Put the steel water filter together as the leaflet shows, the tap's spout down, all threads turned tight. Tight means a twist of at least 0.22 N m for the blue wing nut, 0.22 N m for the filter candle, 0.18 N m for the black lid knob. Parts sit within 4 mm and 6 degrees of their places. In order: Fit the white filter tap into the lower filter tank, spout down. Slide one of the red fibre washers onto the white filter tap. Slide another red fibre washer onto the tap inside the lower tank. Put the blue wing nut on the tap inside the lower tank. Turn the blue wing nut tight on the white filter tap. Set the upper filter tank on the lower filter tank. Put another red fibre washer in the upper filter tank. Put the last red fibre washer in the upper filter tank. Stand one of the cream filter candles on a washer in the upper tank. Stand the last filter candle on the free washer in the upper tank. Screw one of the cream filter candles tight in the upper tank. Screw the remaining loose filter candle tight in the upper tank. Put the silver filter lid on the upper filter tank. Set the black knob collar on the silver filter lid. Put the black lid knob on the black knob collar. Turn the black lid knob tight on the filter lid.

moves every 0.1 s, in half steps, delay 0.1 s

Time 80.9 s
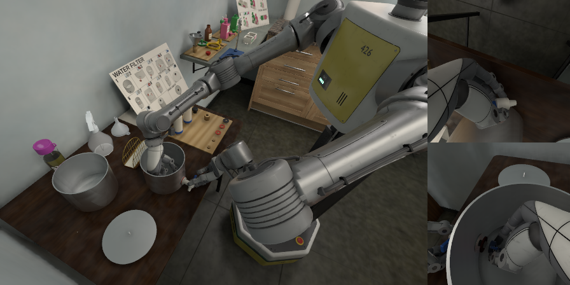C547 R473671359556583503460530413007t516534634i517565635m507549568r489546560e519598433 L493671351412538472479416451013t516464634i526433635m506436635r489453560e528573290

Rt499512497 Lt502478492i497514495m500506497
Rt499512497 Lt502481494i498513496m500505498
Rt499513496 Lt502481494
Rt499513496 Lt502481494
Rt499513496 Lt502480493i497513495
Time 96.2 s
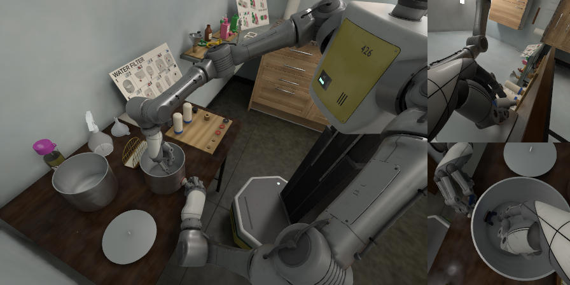C547 R475657372559573536468562428000t527586601i531619631m505543570r489540563e513586435 L492671348467550580468574441014t516465634i525433635m507436635r489453560e553601273

R520498496500494500500 L507498507500490500500t496481493
R520498493 Lt496481493
R514502491 L503496503493498505500t496481493
R502506489 L503494506476500511500t496481493
R495510487 L503492508458500519500t496481494
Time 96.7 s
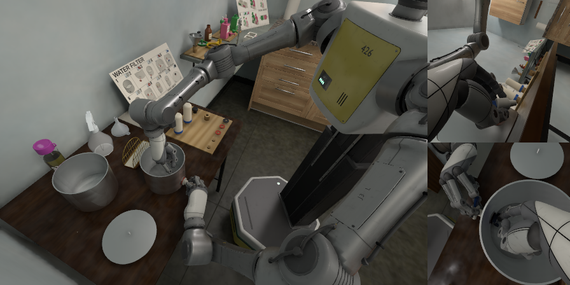C547 R478657370558572538470562427000t527586601i531619631m505543570r489540563e514587433 L492671349462551577470572437014t516465634i525433635m507436635r489453560e555599269

R494510489 L506490508446500527500t497478492i498514495m499507496
R500512492 L508492510438500530500t497475491i498515495m499508496
R500512497 L506492511435500530500t498473490i498517494m499509496
R500512500i499504498 L506492511435500530500t498473490m500509496
R501508501i499505498 L508496512435502530500t497473490
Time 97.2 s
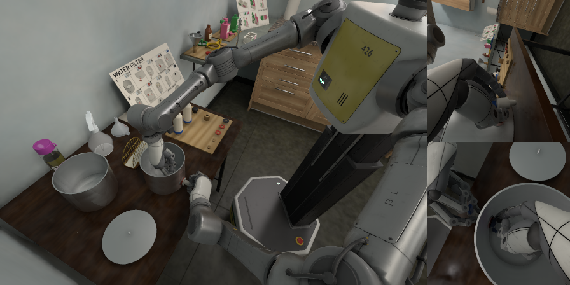C547 R477660368558572538470562427000t527586601i531615633m505543570r489540563e515588428 L493671350446572543459522412013t516464634i526433635m506436635r489453560e555583258

R501506501 L508498512435502530500t497473490
R503506503i499507497 L508498512435500530500t498473490
R503506503i500508497 L508502512435500530500t498473490i497516494e440468545
R504506504i500508497 L505504513435500530500t498473489
R504504504 L506504511435500530500t498473489
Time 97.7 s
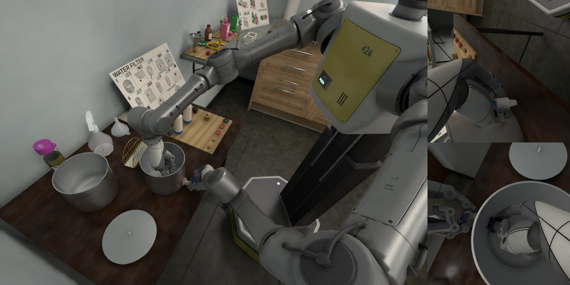C547 R477663367558572538470562427000t527586601i531620630m505543570r489540563e515588427 L493671350426567502461459417013t516464634i526433635m507436635r489453560e543575266

R504504504i500503499 L506506511435500530500t498473489m499509495
L506508508436500528500t498473490
Ri500501500 L506506508445498525500t498473490
R502498504i500499500 L505504507457498520500t498473490
R495498506i500498501 L504504504475498510500t498473489
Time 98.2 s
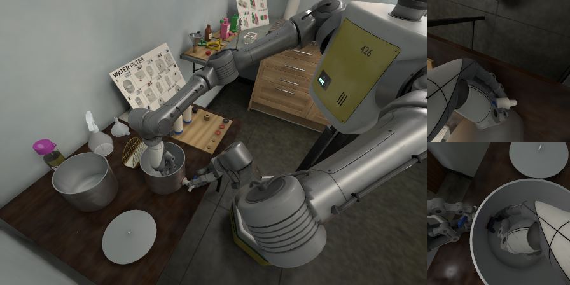C547 R477663368558573537470561427000t527586601i531623629m505543570r489540563e515589427 L493671351412539473477416452013t516464634i526433635m507436635r489453560e530577288

R489496506i500497501 L501500501499498499500t498473489
R487492505 L500496497525500488500t498473490
R490486502i500498501 L498494493547500478500t496479492i498514495m500507497
R496484502 L497492492565500470500t496479492
R503482503 L497492492574500467500t497476491i497515495m500508497
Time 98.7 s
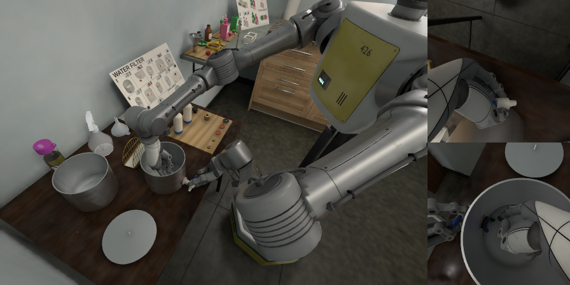C547 R473662369558572538470562427000t527586601i531619631m505543570r489540563e515586423 L493671351418554483469432434013t516464634i526433635m507436635r489453560e536575276

R506482505 L497492489575500465500t498473490i497516494m499509496
R506484508e495488509 L495494487576502464500t498473490
R506486511 L495496487578502465500t498473490
R508486512 L494498486578502465500t498473490
R509486514 L494500486578500465500t498473490
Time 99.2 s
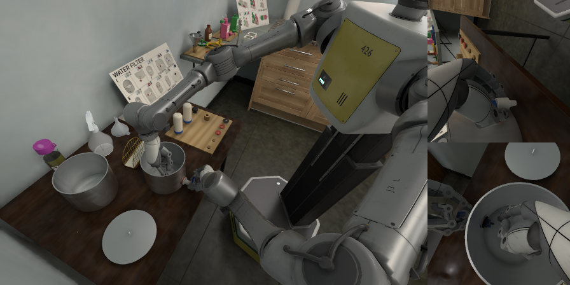C547 R474659370558573538470562427000t527586601i531619631m505543570r489540563e513585429 L493671350437574524457492410013t516464634i526433635m506436635r489453560e553580259

R509488514 L494500489576500467500t498473490
R508492515 L497504489575500465500t498473489m500510495
R509494514 L495504487574500467500t498473489
L497506492565498470500t498473489
L498504496550498478500t498473490
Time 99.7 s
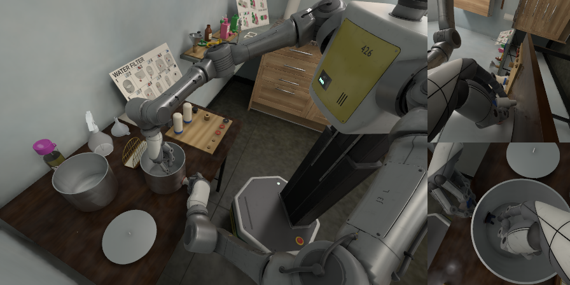C547 R475657373558573538470562427000t527586601i531619631m505543570r489540563e513586434 L492671349461556573468566432013t516464634i526433635m507436635r489453560e555597267

L501502499526498489500t498474490
Lt498473490
Lt497475490m499509496
Lt496482494i497512496m500505498
R506498503 Lt496482494
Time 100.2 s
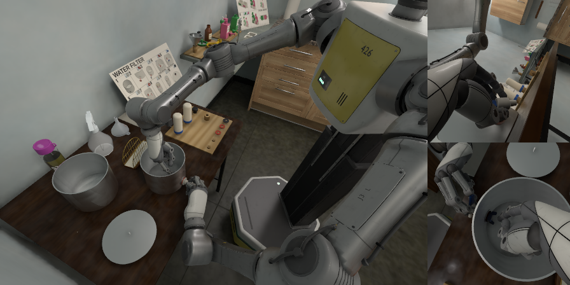C547 R476657373558572538470562427000t527586601i531619631m505543570r489540563e513585434 L492671349463549579472575440013t516464634i526433635m507436635r489453560e555602271

R516498501 Lt496482494
R523498499 L503496503t496481493
R522498496 L503496503499498499500t496481493
R514500494 L503496503493498502500t496481493
R502504489 L503494506476500511500t496481494
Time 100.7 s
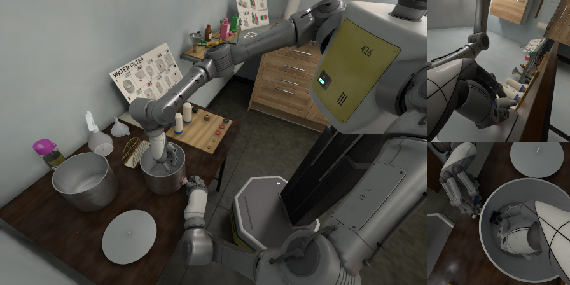C547 R479657371558572538470562427000t527586601i531619631m505543570r489540563e513587436 L493671349462551577472573438014t516465634i525433635m507436635r489453560e556601270

R494508486 L505492507458500519500t496481494
R494510486 L506490508445500525500t497479493i498514495m499507497
R497512489 L508492510438502530500t497476491i498516494m499508496e493432461
R500512494 L506492511436502531500t498473489i498517493m499509495e490438472
R499512499i500504498 L506494511435500530500t498473489
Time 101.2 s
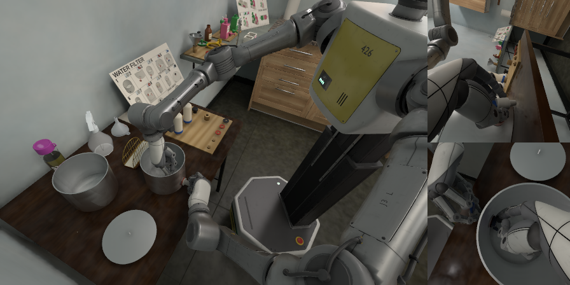C547 R478659368558572538470562427000t527586601i531615632m505543570r489540563e514587429 L493671349450569551461535415013t516464634i526433635m506436635r489453560e556586259

R501510501i500505498 L508496512435500530500t498473490
R503508500i499506497 L508496512435502530500t498473490
R503506503i499507497 L508498512435502530500t498473489m500508496
R503506503 L508502512435500530500t498473489
R503506503i500509497 L508504512435500530500t498473489
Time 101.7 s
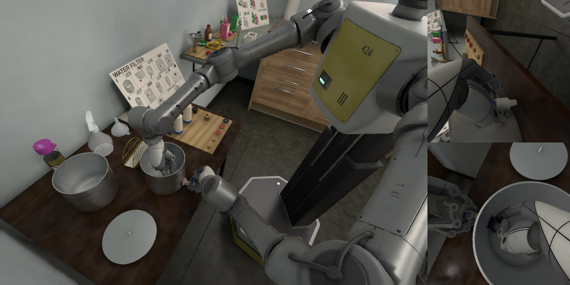C547 R477662368558572538470562427000t527586601i531614632m505543570r489540563e515588428 L493670350430570509460471413013t516465634i526434635m506436634r489453560e547577263

R503506503i500510497 L508504512435500530500t498473489
R504506504 L509506511435500530500t498473489
Ri500509497 L508508510436500528500t498473489
R504500504i500501500 L506506508445498525500t498473490i496516494m500509496
R502498504i500500501 L505504507457498520500t498473490
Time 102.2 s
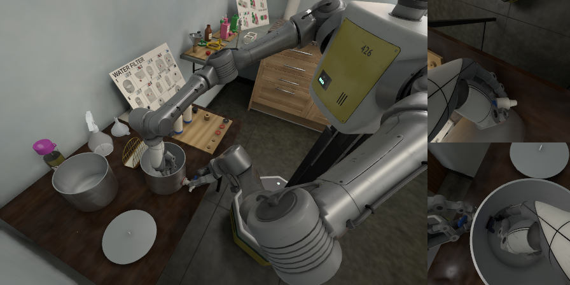C547 R477664368558572538470562427000t527586601i531625628m505543570r489540563e515588427 L494671351413541474477418448013t516464634i527434634m507436634r489453560e532577285

R496498504i500499501 L503502503476498511500t498473490
R490494505i500498501 L501500501500498500500t498473490
R487490505i500497501 L500496497525500488500t498473490
R489486503i500497501 L500494494547500478500t498475490i497516494m499508496
R496484502i500496501 L497492492564500469500t498474490
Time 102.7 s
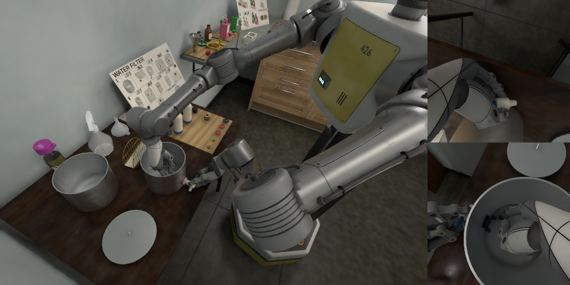C547 R474663369558572538470562427000t527586601i531623630m505543570r489540563e515586424 L494671351413543474476419447013t516464634i526433635m507436635r489453560e533576281

R501484501 L497490492572500466500t498473489i497517494m499509496
R503484506 L497490489576502464500t498473489m500509496
R506484508i500499500 L495494487578502465500t498473490
R509484511 L494496486578502465500t498473490
R509486514 L495498487576500467500t498474490
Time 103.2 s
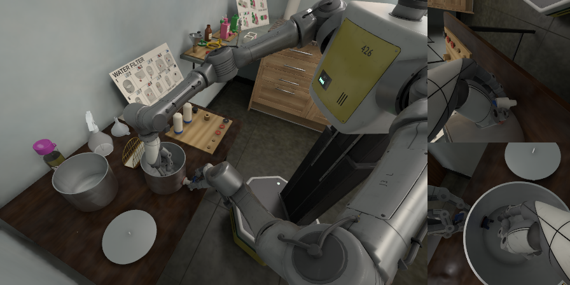C547 R474659369558573538470562427000t527586601i531619631m505543570r489540563e514586428 L493671351432572513459477411013t516464634i525433635m507436635r489453560e551579260

R508488515 L495498487578500465500t498473490
R508490515 L495502487578500465500t498473490
R508490515 L495502487578500465500t498473490
R508492512 L495504490574500467500t498473489
L497506492564500472500t498473489
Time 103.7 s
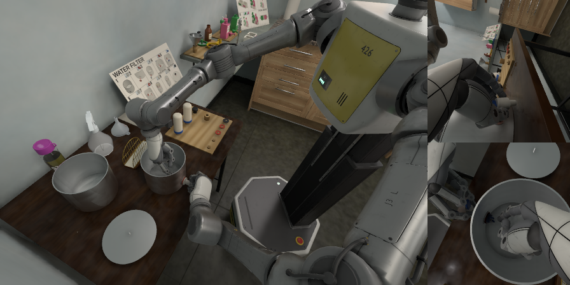C547 R476657372558573538470562427000t527586601i531618631m505543570r489540563e513586434 L493671349455565562464550421013t516464634i525433635m507436635r489453560e556593264

R504498504 L498504496549498479500t498473489
L500502497526498489500t498473489
Lt498473490
Lt496479492i498515495m500506497
L503498503t496482494i498513496m500505498
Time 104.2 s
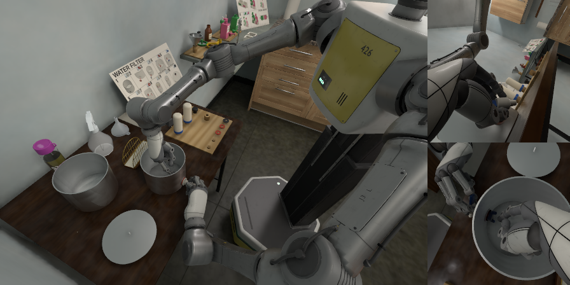C547 R476657373558572538470562427000t527586601i531618631m505543570r489540563e513586434 L492671349463550578472574439013t516464634i525433635m507436635r489453560e556602271

Lt496482494
Lt496482494
L503496503t496481493i498513495
Lt496481493
Lt496481493
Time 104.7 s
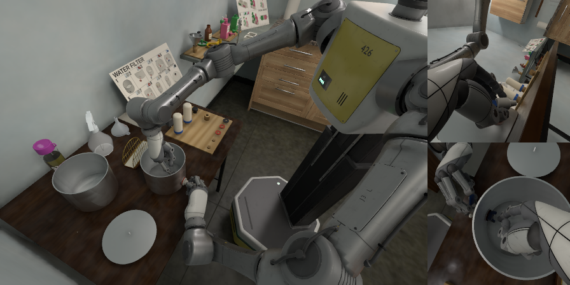C547 R476657373558572538470562427000t527586601i531618631m505543570r489540563e513586434 L493671349462550578472574439014t516465634i526433635m507436635r489453560e556602270

Lt496481494
Lt496481494
L501496501t496481494
R513498504 L501496501500504500500t496481494
R524498503499502501500 L501496499501506501500t496481494
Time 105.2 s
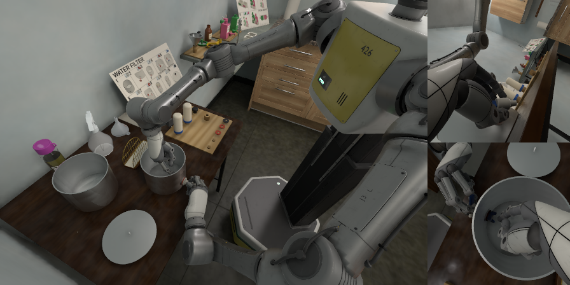C547 R476657373558572538470562427000t527586601i531618631m505543570r489540563e513586435 L493671349463550578472574439014t516465634i526434635m507436635r489453560e556601271

R527498500 L500498500501506501500t496481494
R521498498 L501498501499502501500t496481494i498512496
R508500488 L503494503485500508500t496481493e491474486
R495504482 L504492504467500516500t496480493
R491506481 L505492507452500523500t497478492i498513495m499506497
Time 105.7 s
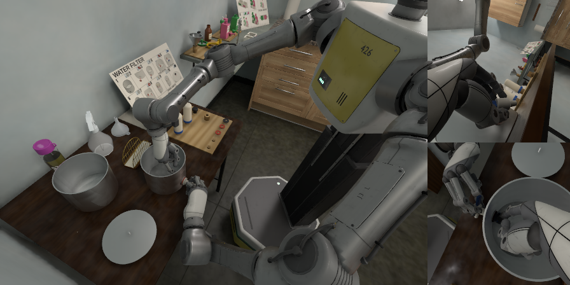C547 R480657371558573537469561427000t527586601i531618631m505543570r489540563e514588436 L493671349463554576468569435014t516465634i526433635m507436635r489453560e554596268

R492510485 L505492510442500528500t497475491i497515494m499507496
R497512489 L506490511436502531500t498473490i497517494m499509496
R498514493 L508490512435502530500t498473489
R500512497i501504499 L508494512435500530500t498473489m500508496
R501510501i500505498 L508496512436500531500t498473489i497517493
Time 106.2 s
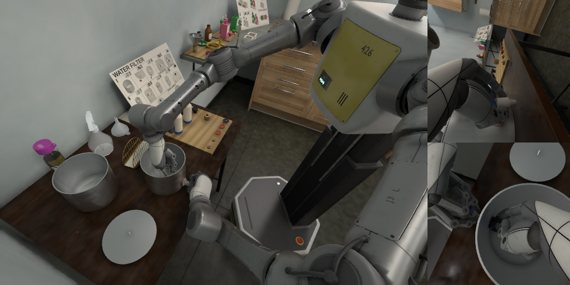C547 R478661367558573537470561427000t527586601i531614632m505543570r489540563e515588429 L493670350444575536456510411013t516464634i526433635m506437635r489453560e553581259

R503508503i500506498 L508498512436502531500t498473490
R503506503i500508498 L508500512435500530500t498474490
R503506503i500509497 L508502512435500530500t498473490e429460560
R503508503 L508504512435500530500t498473490
R504508504 L508506510435500530500t498473490
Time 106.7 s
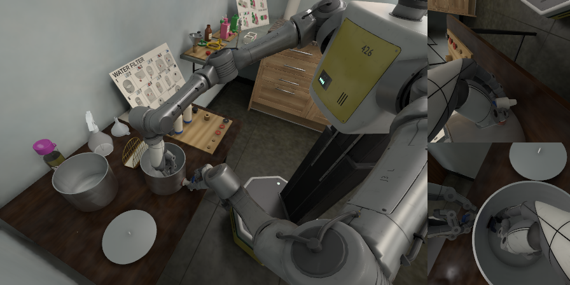C547 R477662367558573537469561427000t527586601i531617632m505543570r489540563e515589428 L493670350425566498461454420013t516464634i525433635m506436635r489453560e539571270

R504506504i499504498 L508506510433500531500t498473489
Ri499503499 L506506508439500528500t498473489
Ri499502500 L506506508449498524500t498473489
R497498506 L503502506467498516500t497473489
R492496506 Lt497473489
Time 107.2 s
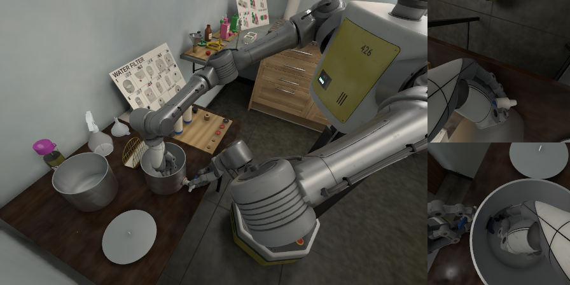C547 R478664367558573537469561427000t527586601i531625629m505543570r489540563e516589427 L494671351412538471477414455013t516464634i525433634m507436634r489453560e526573293

R487492505i500497501 L500498497514498494500t497473489i498517494
R489490503i501497501 L498496496539500481500t497473489m500509496
R493486502i501497501 L498492493558500472500t497473490
R499482501i500497501 L498490490568500467500t497474490
R503482503 L497490489573500464500t497474490
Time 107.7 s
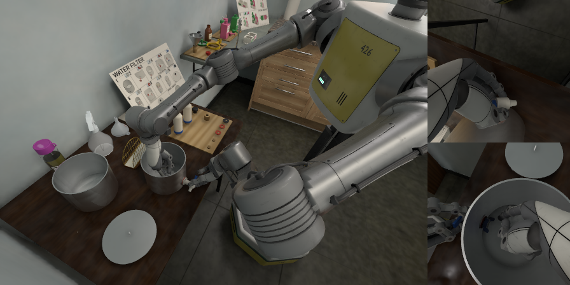C547 R474662368558573537469561427000t527586601i532621631m505543570r489540563e515587425 L494671351419556483467432434013t516464634i526433635m507436635r489453560e535570275

R506482505 L495494487576502464500t497473490
R508484510 L495496487576502464500t497473490
R508484512 L495496487576500464500t497473489
R508486512e494492513 L495498487576500464500t497473489
R509488514 L494502486578500465500t497473489
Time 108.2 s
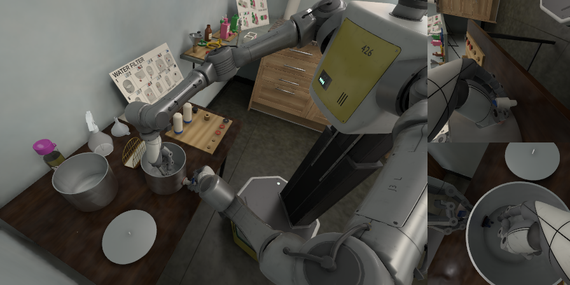C547 R475658370557573537469561427000t527586601i531619631m505543570r489540563e514586431 L493670350444576534456507411013t516464634i526433635m507436635r489453560e552579259

R508490515 L494502486578500465500t497473489
R508492515 L494504489578500465500t497473490
R506494511 L495506490569498468500t497473490
R505498507 L498506493558498475500t497473490
L500502497537498483500t497473489
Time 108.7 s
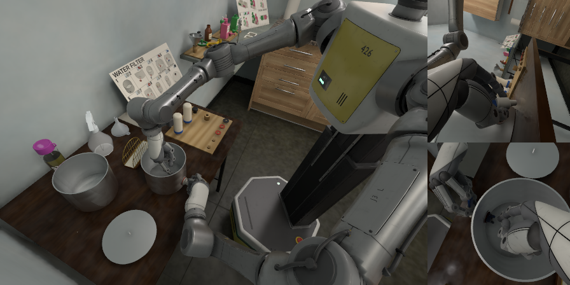C547 R476657372558573537469561427000t527586601i531619631m505543570r489540563e513586435 L492671349462557573466565432013t516464634i526433635m507436635r489453560e554598269

L503500500517500494500t498473489
L501498501t497475490i497516494m499508496
Lt496482494i497513496m500505498
L501496501t496482494
R513498504500498500500 L503496503500496500500t496482494
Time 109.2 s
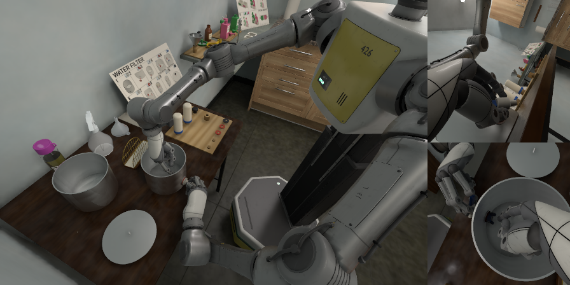C547 R476657372558573537469561427000t527586601i531619631m505543570r489540563e513586435 L492671349465549580470575441014t516464634i526433635m507436635r489453560e554601272

R524498506500496500500 L506496505500494500500t496481494
R526498504 Lt496481493
R520498499 L504496504499498501500t496481493
R508500488 L503496503485498508500t496481493
R496504480 L503494506468500517500t496481494
